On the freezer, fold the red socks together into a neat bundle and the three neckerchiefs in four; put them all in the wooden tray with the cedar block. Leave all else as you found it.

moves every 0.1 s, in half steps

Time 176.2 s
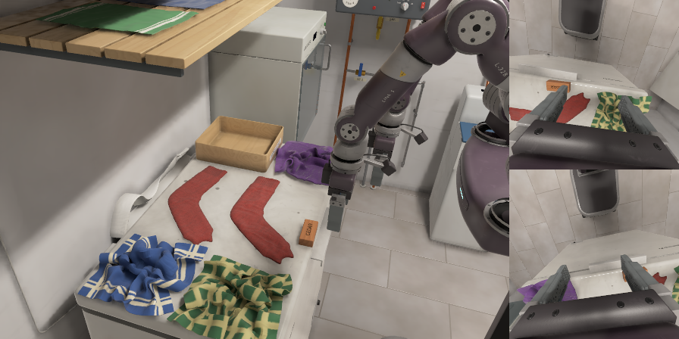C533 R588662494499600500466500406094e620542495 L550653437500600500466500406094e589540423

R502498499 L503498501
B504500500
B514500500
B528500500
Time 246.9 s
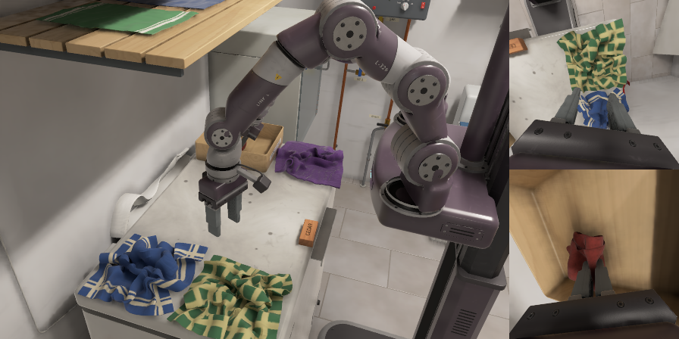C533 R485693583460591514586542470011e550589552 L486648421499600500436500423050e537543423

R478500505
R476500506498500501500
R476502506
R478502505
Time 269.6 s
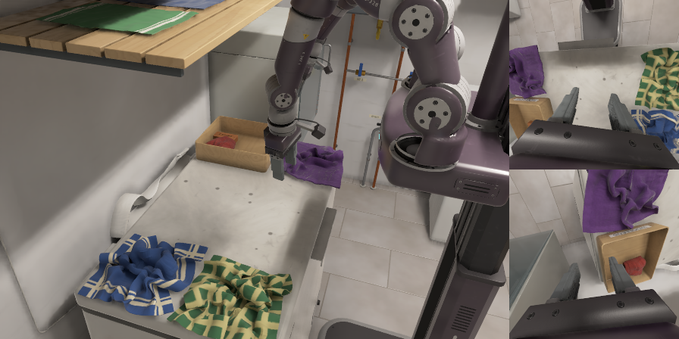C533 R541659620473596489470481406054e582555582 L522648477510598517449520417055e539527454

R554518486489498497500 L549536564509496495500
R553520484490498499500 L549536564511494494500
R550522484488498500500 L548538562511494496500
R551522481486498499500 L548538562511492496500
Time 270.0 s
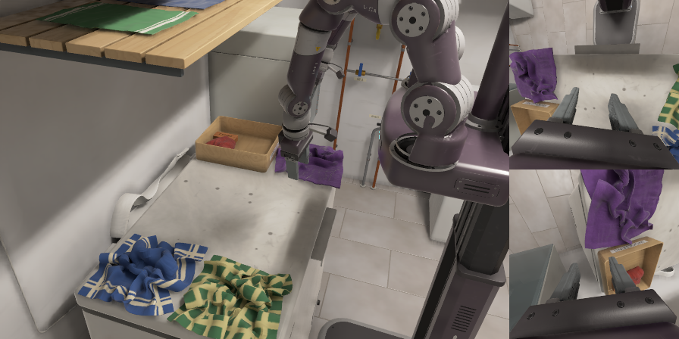C533 R553664617474594480472473408054e587558585 L533657492513596523453526416055e543536463

R552522483488498500500 L550536561513492495500
R552524483488498500500 L549536560513492495500
R549524482488498500500 L547536556513492495500
R549524482488498500500 L547536556513494495500
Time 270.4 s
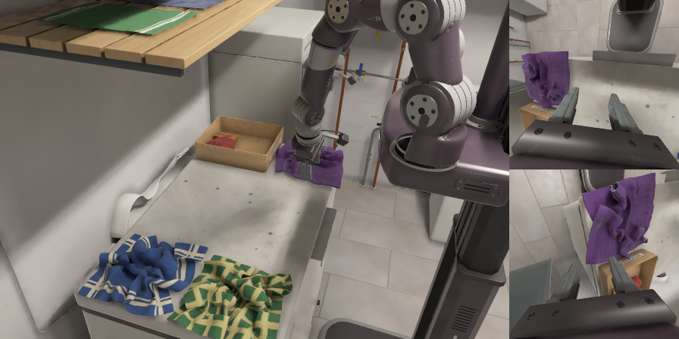C533 R564670613474592471473464411054e593563589 L544666505515594531459535416055e550546469

R547524481488498500500 L544534555513494495500
R545524482490498499500 L542534552513492495500
R545524482490498499500 L543534549511492496500
R544524480490498499500 L541532546511494496500
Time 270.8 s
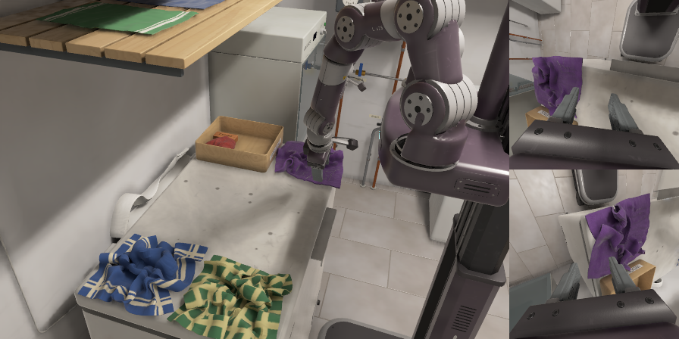C533 R574676610475589463474457414054e599568591 L554674517516591539465542416055e557557473

R542524481490500499500 L540530544511494496500
R539522483491500500500e515518506 L537530541511494496500e525542516
R534518483493498499500 L534526536510494497500
R521510488 L519514522
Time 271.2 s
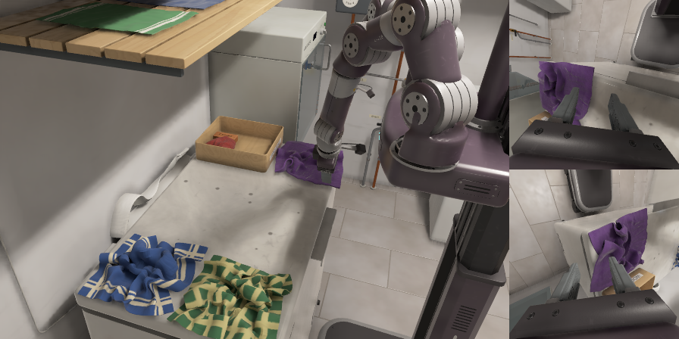C533 R583681607476587456475451417054e604573593 L562681526517587546470549418055e563566477

hold
R501498497500500500500 L500498500
hold
hold
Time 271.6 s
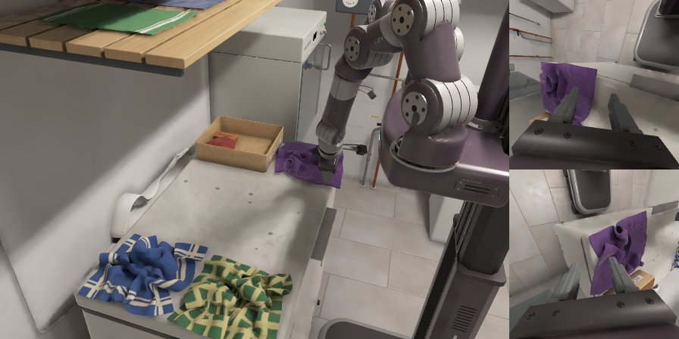C533 R583681606476586456475450417054e604574593 L562682527517587547470550418055e563567477

hold
hold
L500498496
R502496495
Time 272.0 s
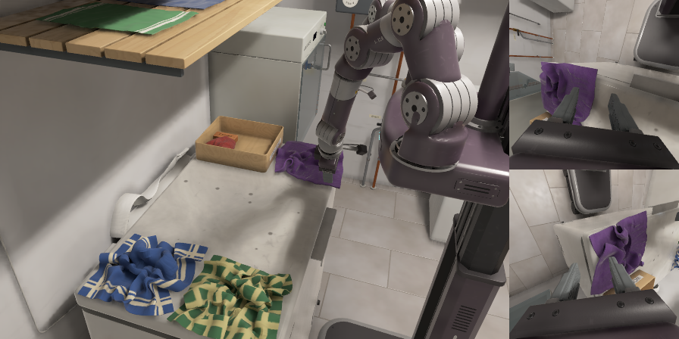C533 R583682606476586456475450417054e604574593 L562682527517587547470550418055e563567477

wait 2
R501498497
hold
L503498496
R500498496 L502498495 B500499500
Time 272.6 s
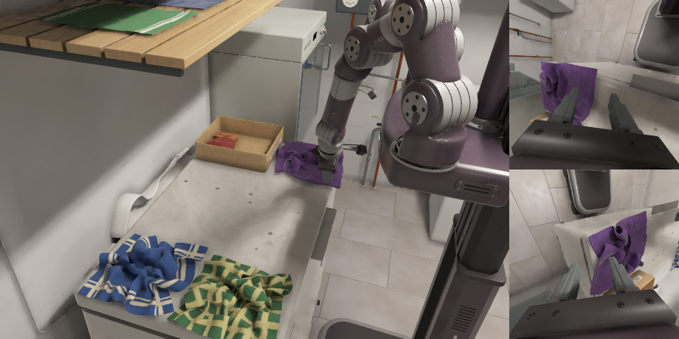C533 R583682606476586456475450417054e604574593 L562682527517587547470550418055e563567477

R499496494 L499498494 B500498500
R498496492 L498498492 B500497500
R499498489 L499498489 B500496500
R498498488 L498500488 B500495500
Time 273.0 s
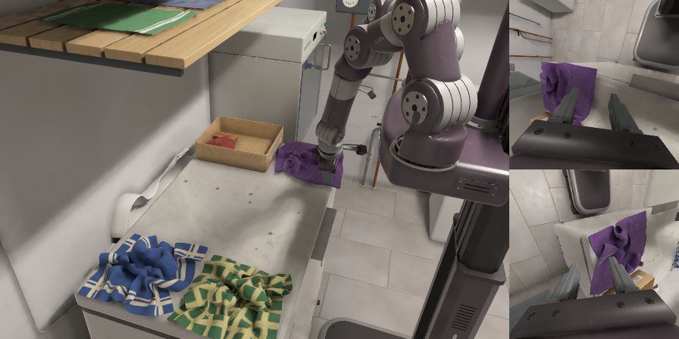C533 R583681606476586456475450417054e604573594 L562681527517587547470550418055e563566477

R498498488 L497500486 B500494500
R497498486 L497498486 B500493500
R497498481 L498498483 B500493500
R496498480 L497498481 B500492500
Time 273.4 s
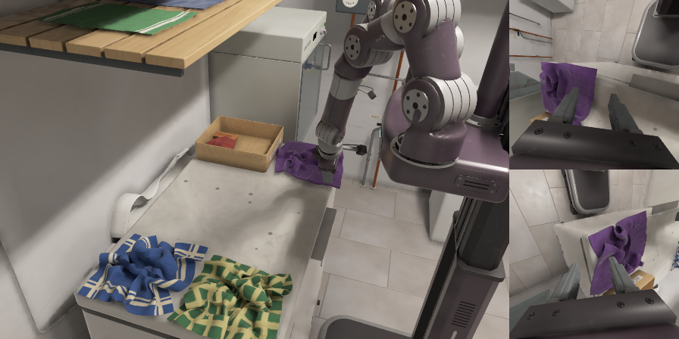C533 R583682606476586456475450417054e604572596 L562682527517587547470550418055e563566478

R494498481 L496498480 B500491500
R495496478 L493498479 B500490500
R495496478 L494500476 B500489500
R494498476 L494500476 B500488500
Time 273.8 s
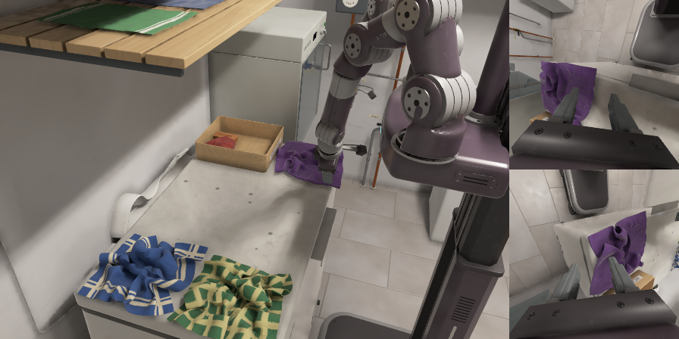C533 R583681605476586456475450417054e604570600 L562682526517587547470550419055e563566480

R493498474 L494498476 B500487500
R492498473 L492498473 B500487499
R493498472 L491498471 B500487499
R492496470 L492500470 B500486500
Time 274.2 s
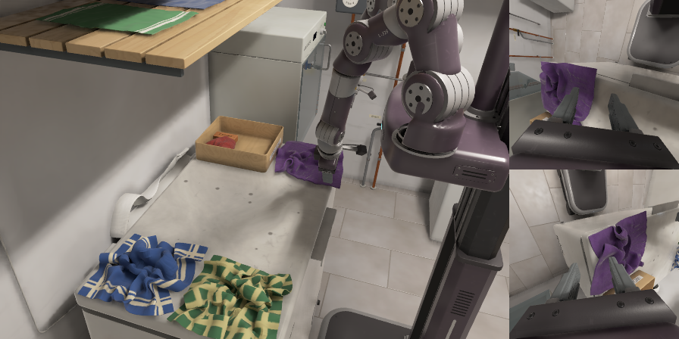C533 R583682606476586456474450417054e604568604 L562681527517587547470550418055e563565482

R492496468 L492500470 B500485500
R490498469 L491498471 B500485500
R492498468 L490498469 B500484500
R491498466 L489498467 B500484500
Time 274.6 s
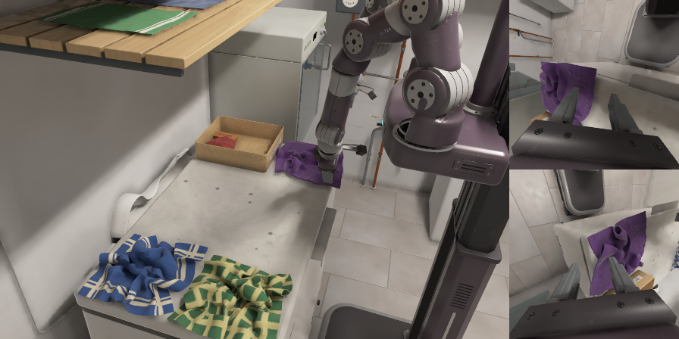C533 R583681605476586456475450417054e604566608 L562681527517587547470550419055e564565485

R492498468 L491500466 B500484500
R491498466 L491500466 B500483500
R490496465 L491498466 B500483500
R491498466 L491498466500500500500 B500483500
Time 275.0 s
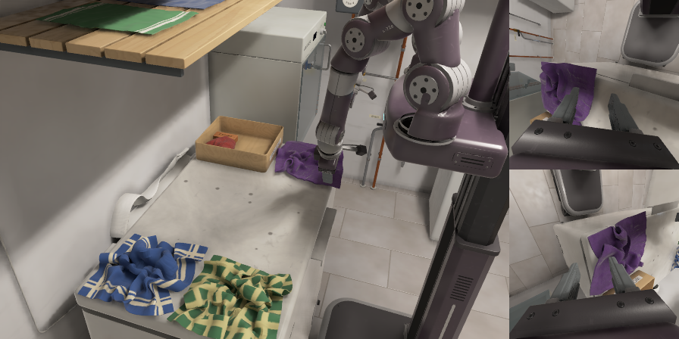C533 R583681605476586456475450417054e604565613 L562681526517587547470550419055e564564487

R491498466 L491500466 B500483500
R490498465 L490500465 B500483500
R491498466 L489498467 B500483499
R489496467 L489498467 B500483499
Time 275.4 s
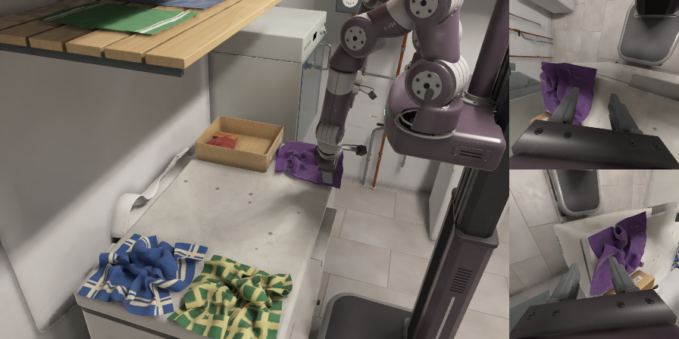C533 R583681605476586456475450417054e603564618 L562681527517587547470550419055e563564490

R491498466 L491500466 B500484500
R491498466 L491500466 B500484500
R491496466 L491498466 B500484500
R492498468 L490498469 B500484500
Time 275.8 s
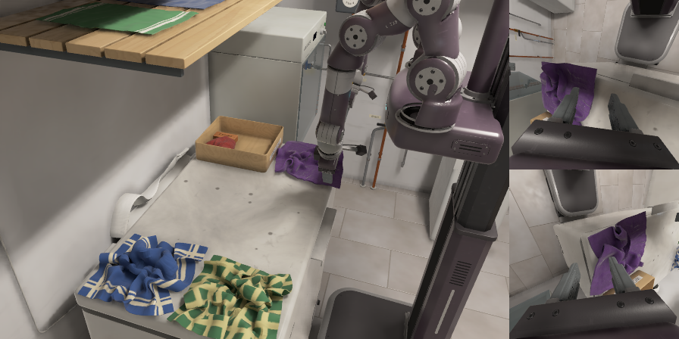C533 R583681605476586456475450417054e602563622 L562681526517587547470550419055e563563492

R492498468 L490500469 B500484500
R491498471 L492500470 B500485500
R491498471 L492500470 B500486500
R492498470500500500500 L491498471 B500486500
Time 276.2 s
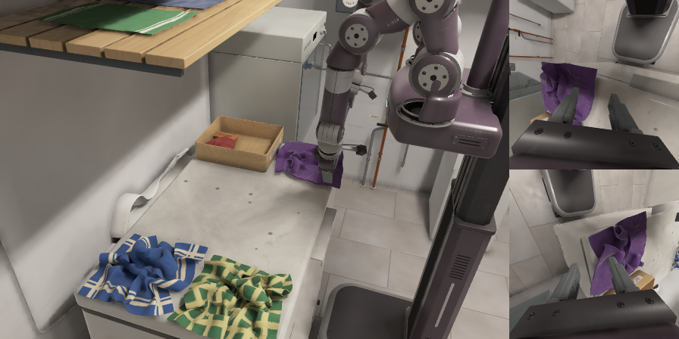C533 R583682605475586456475450417054e601563625 L562682526517587547470550419055e562563494

R493498472 L492498473 B500487500
R493498474 L493500474 B500487500
R493498474 L494500476 B500488500
R495498478 L493498479 B500489500
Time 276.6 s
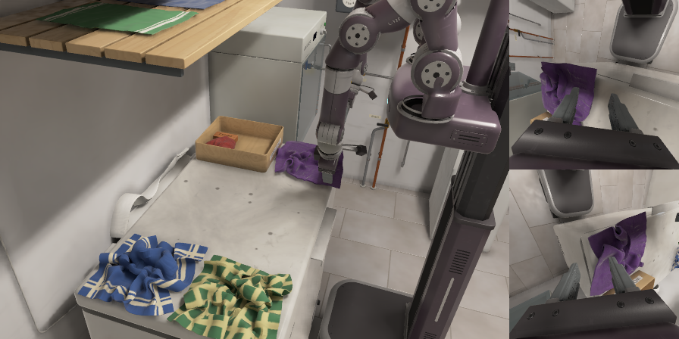C533 R583682605476586456475450417054e600562627 L562682526517587547470550419055e562563495

R495496478 L493498479 B500489499
R493496479 L495500478 B500490500
R496498480 L496500480 B500491500
R496498484 L495498482 B500492500
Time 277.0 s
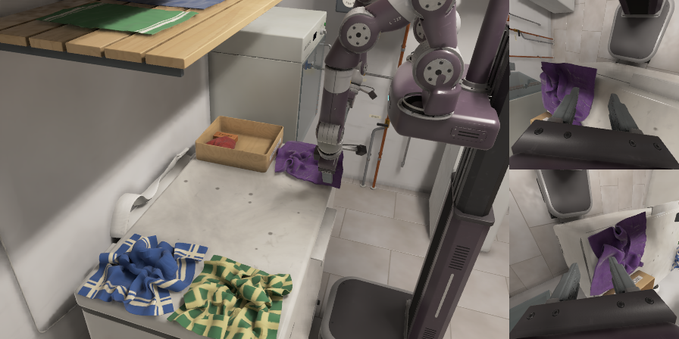C533 R583681605476586456474450417054e600562628 L562682526517587547470550419055e562563496

R497498486 L497498486 B500493500
R497498486 L498500488 B500494500
R498498488 L498500488 B500494500
R499498489 L497498490 B500495500
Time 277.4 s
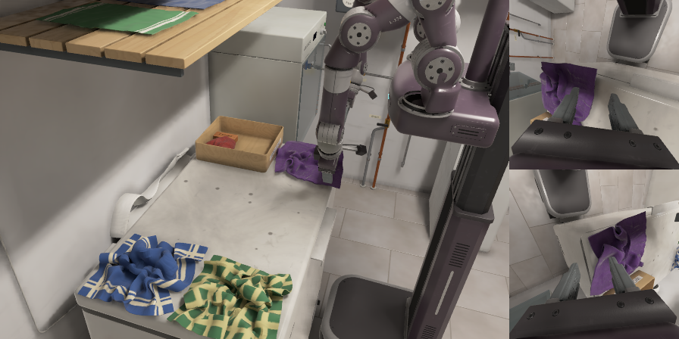C533 R583681605476586456474450417054e600562629 L562682526517587547470550419055e562563497

R500498491 L498498492e489500497 B500496500
R499498494
R500500496 L502500495 B500499500
hold
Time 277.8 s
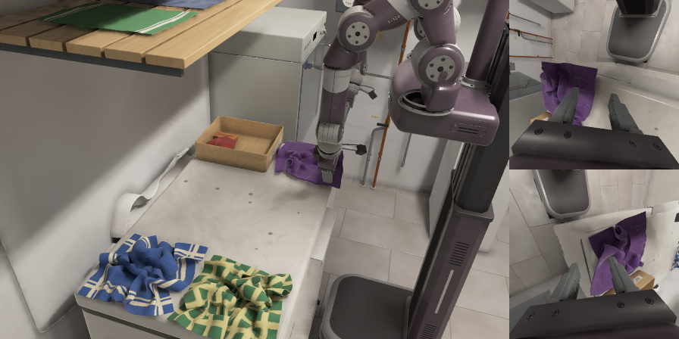C533 R583681605475586455474450417054e599562630 L562682527517587547470550419055e561563497

hold
hold
hold
R503506494496500500500 L509506500504500498497
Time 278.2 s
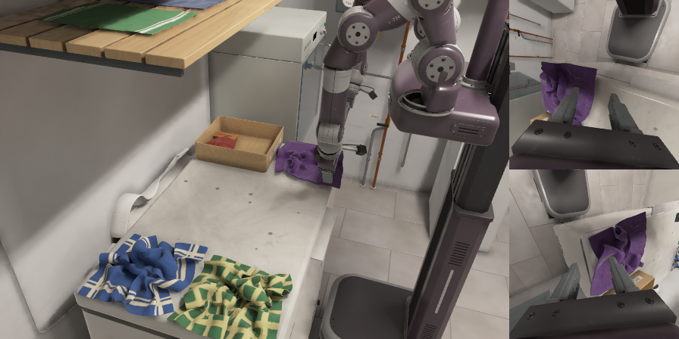C533 R583682605475586455475450417054e599562630 L562682526517587547470550419055e561563497

R505514488491500500500 L516512500510500497500
R507518487491500500500 L517514502511500496500e486528487
R506520485489500501500 L517516502511500496500
R506522485487500501500 L521520505513500495500
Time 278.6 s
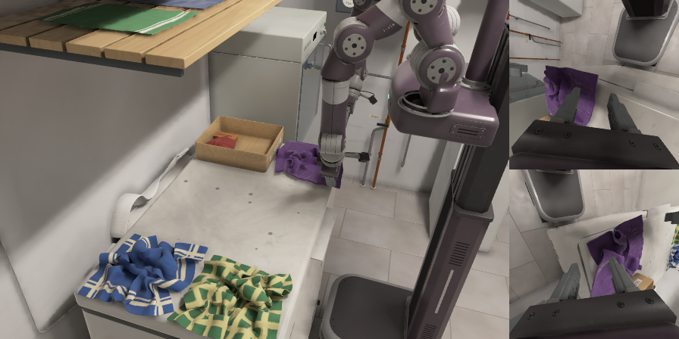C533 R584686602475582448475443422054e599569632 L566686527520582554472558423052e559568495

R506522485487498501500 L521520509516498496500
R505526484488498500500 L520522512514498497500
R504526482488500500500 L519524514513500495500
R501528481487500501500 L516524516513500495500
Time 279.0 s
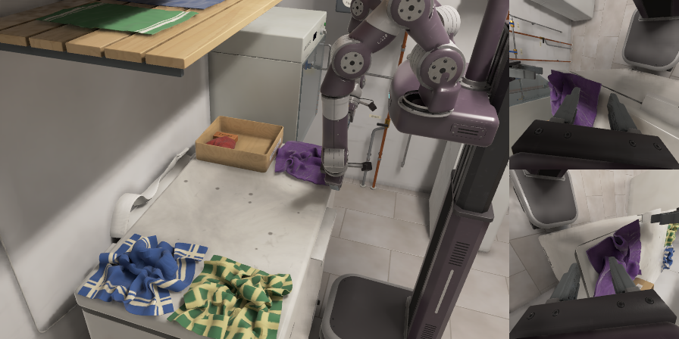C533 R585692599476576440475435428054e599578634 L570691530523574563475567430052e558578494

R500528484487500501500 L511524517513500495500
R500528484488500500500 L512524518508500498500
R497528486491500500500 L513526520
R498530488 L513526523
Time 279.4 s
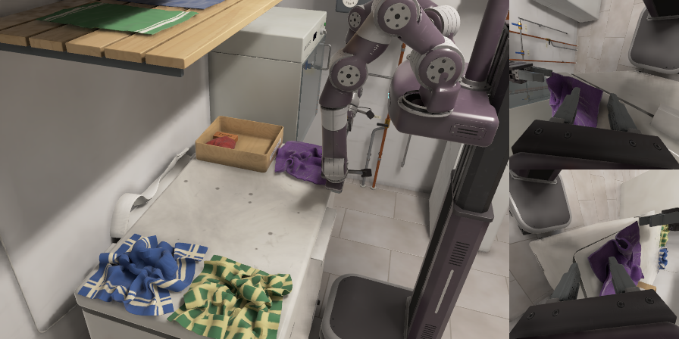C533 R584699596476571433476429434054e599588635 L573697535525571566476571434052e558586496

R498530488 L512524525
R498526488 L511522524
R499524489 L512520521
R499514494e502512495 L507512512e477514520
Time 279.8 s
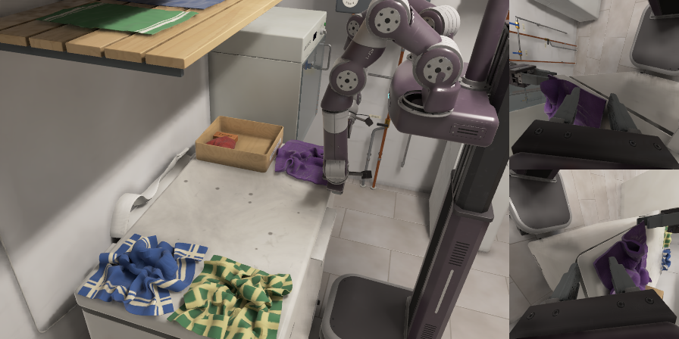C533 R584705593476571433476429434054e598595633 L575702541525571566476571433052e561592501

hold
L501498497
hold
hold
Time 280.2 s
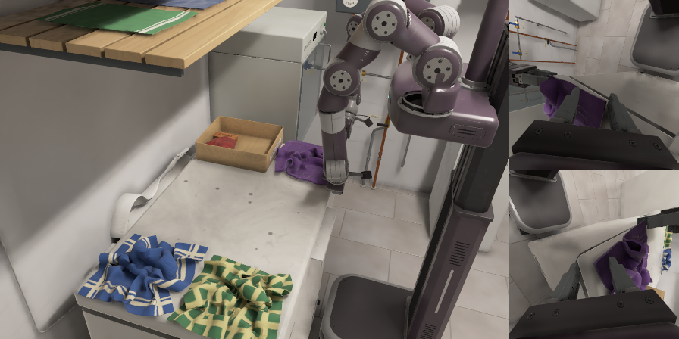C533 R583705593476571434476429433054e598595632 L575702541524571566476571433052e557592503

R502500499
R501504497
R501506497
R501504497
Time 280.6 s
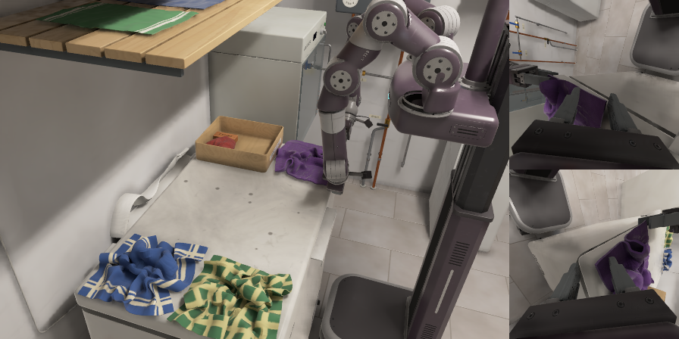C533 R584706593476571434476429434054e598596632 L575702541524571566476570433052e557592503

R502504499
R502506499
R502506499
R502498499
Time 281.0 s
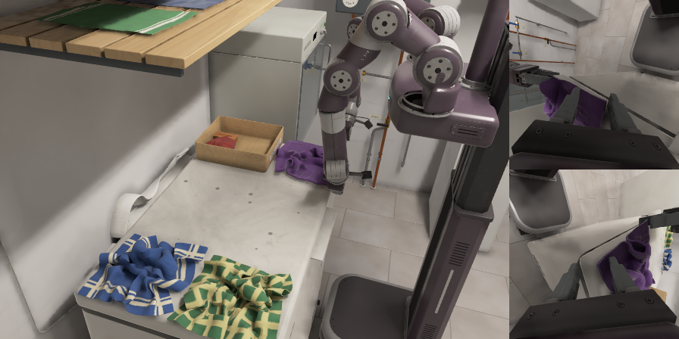C533 R584707593476570433476429434054e598597632 L575702541524571566476571433052e557592503

hold
hold
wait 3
R505498504
R506498511
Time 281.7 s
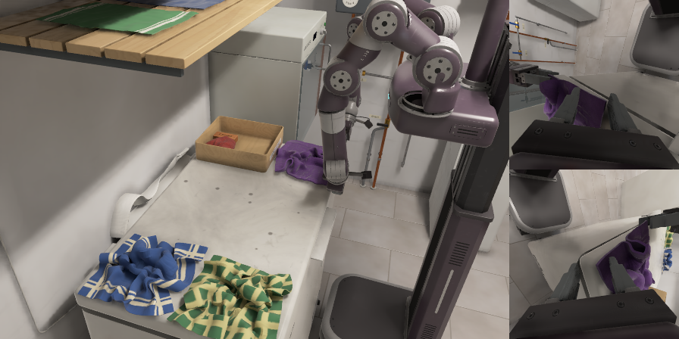C533 R584707593476571433476429434054e599597632 L575702541524571566476571433052e557592503

R505500513
R505500513
R507500512
R507500512500500500500
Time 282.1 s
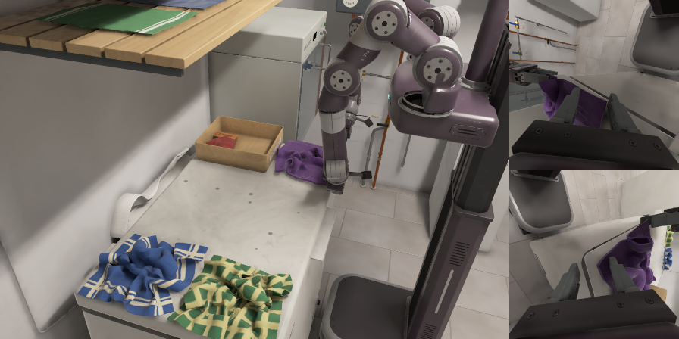C533 R585707597476571433476429434054e600597634 L575702541524571566476571433052e557592503

R508498514
R507498512500500500489 L502498499500500500490
R502496504
R500494496502500499486 L501500497500500500489
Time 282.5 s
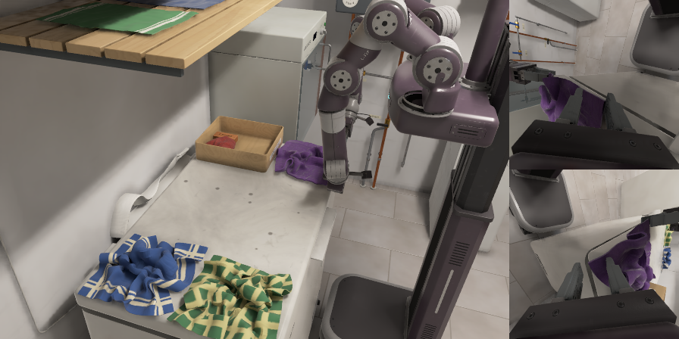C533 R586706600476570433476429434043e602597636 L575702541524571566476570433042e557592503

R499494489
R498492488500500500489 L499498498500500500490
R498490488 L502498499
R498490488500500500490 L502498499500500500490
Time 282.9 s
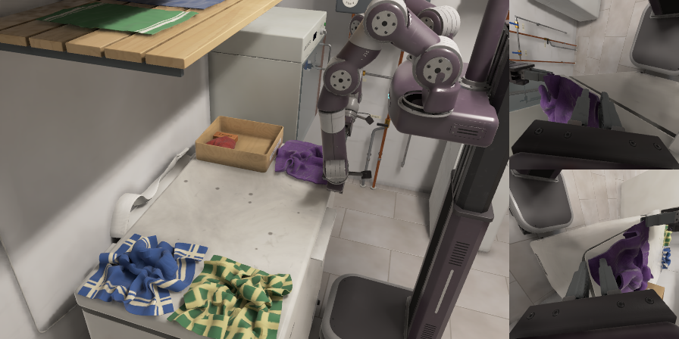C533 R585705598476570433476429434022e601595635 L575702541525571566476570433021e557592503

R498492488
R498492488500500500494 L501498497501500502495
R498490488500500500494 L501500497501500502495
R499492487
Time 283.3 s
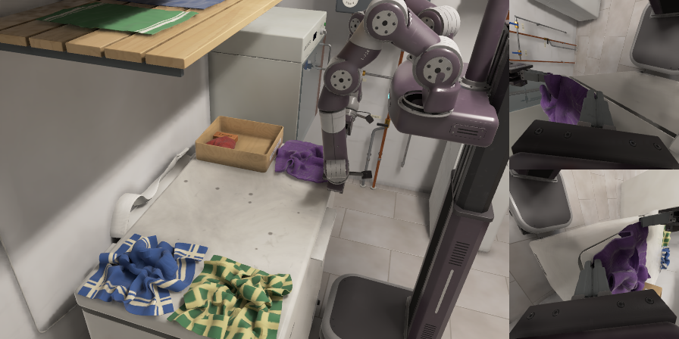C533 R585703597476571433476429434005e600593634 L575702541524571566475570433004e557592503

R500494488
hold
R500500491
R500500491
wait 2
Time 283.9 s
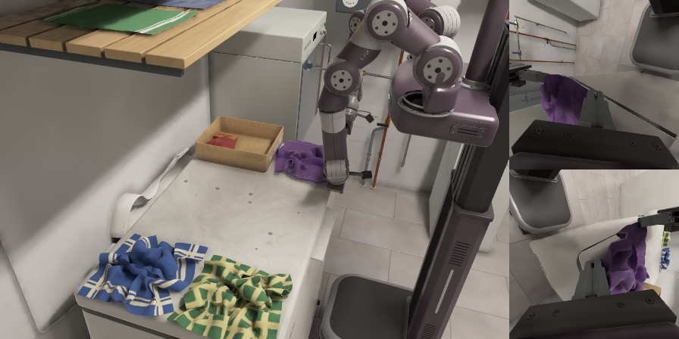C533 R585702596476571434475429434004e599592634 L575702541524571566475570433004e557592503

hold
hold
R500490491 L499488494
R500478491 L496478493502500499500
R499474494 L496474493
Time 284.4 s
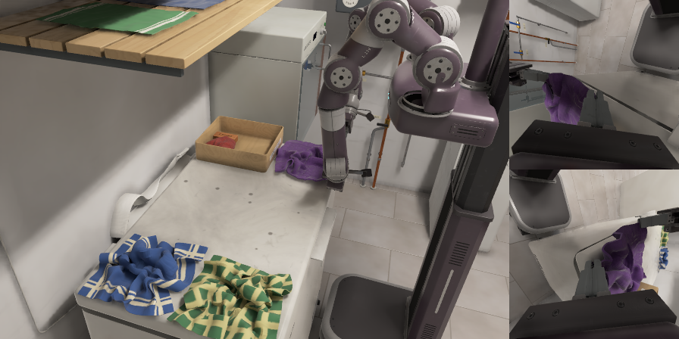C533 R584699595476571434475429434003e599590634 L574699540524571566476571434004e557590502

R501474497 L496474493
R502474499 L496474493
R500476500 L497476495
R500484500 L501486497
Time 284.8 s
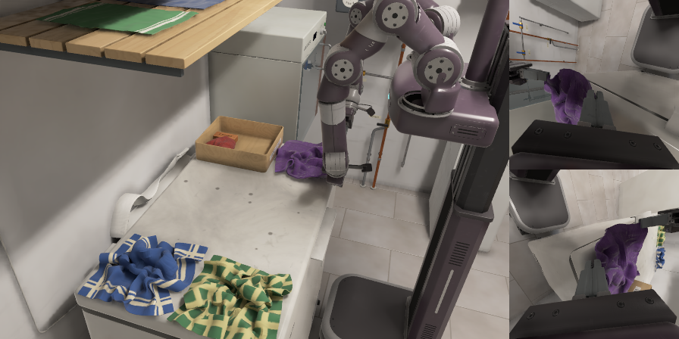C533 R584694595476571434476429434003e599585634 L573694539524571566475571434004e556585501

L501494497
hold
hold
R503498496501498502500 L502500499
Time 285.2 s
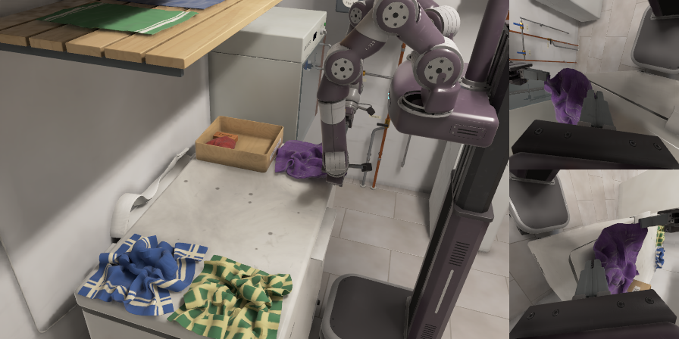C533 R584694595476570433476429434003e599584634 L573694539524571566476571434004e556584500

R502494499503498501537 L495500496
R503484501508500498500 L484500488
R503476501511500496500 L475498484
R503472501513500495500 L471498481
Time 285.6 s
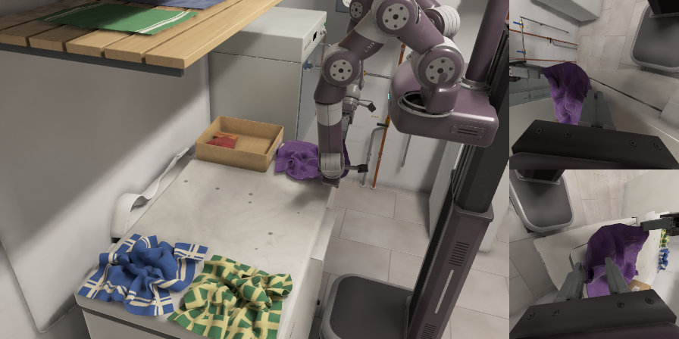C533 R584691596477575438475434429040e598579633 L569694536524571567476571434004e554584498

R504472503515500494500 L471500477499498498500
R502472504515500494500 L470500475
R501474502516500496500 L469500476500500500500
R501478502518500495500 L470500475
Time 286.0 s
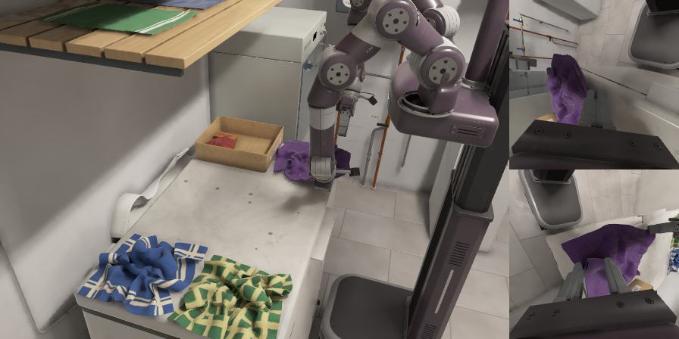C533 R584685597480583448472444422040e596569628 L562694531525570567477571434004e551584493

R502480504517500493500 L471500473
R501484502517500493500 L470500471
R499486498517498493500 L469500469
R495486496518498495500 L469502469
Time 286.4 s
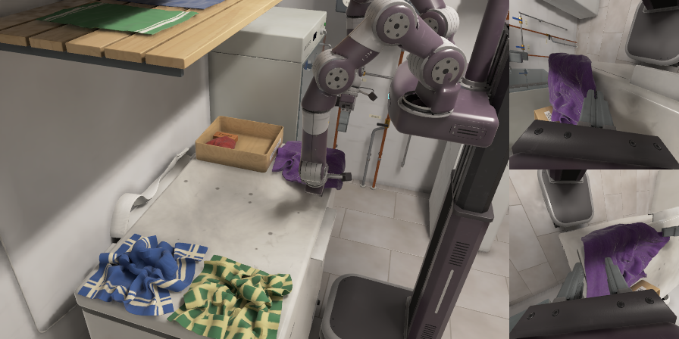C533 R584682597485590459470457415040e594561622 L555694525525570567477571434004e548585487

R491488491518500495500 L469502469
R489490488517500493500 L469502469
R487490484517500493500 L474502469
R485490481518500495500 L474502469
